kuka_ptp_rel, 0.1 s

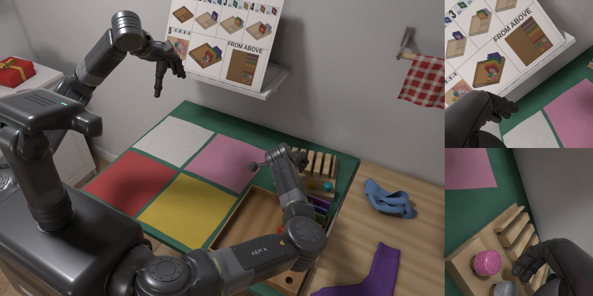R joints 74 33 -75 70 38 -58 16, 682 -253 64, 16 -41 -90, 93 37 0, 45, tips 15 17 124, 24 77 125, 6 77 125, -10 40 66, -22 39 59. L joints 101 23 -50 92 61 -115 52, 514 117 422, 0 0 -100, -100 0 0, 96, tips 15 12 123, 21 -106 124, 4 -106 125, -13 -107 122, -28 -104 102. Torso joints 261. Base. Camera -153 -475 956, 63 40 -67, 51 -86 -3

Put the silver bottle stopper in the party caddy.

R: PTP_REL {A1 -0.31, A2 -0.19, A3 -0.04, A4 -0.52, A5 -0.20, A6 0.49, A7 -0.01}
R: GRIP(44.8)
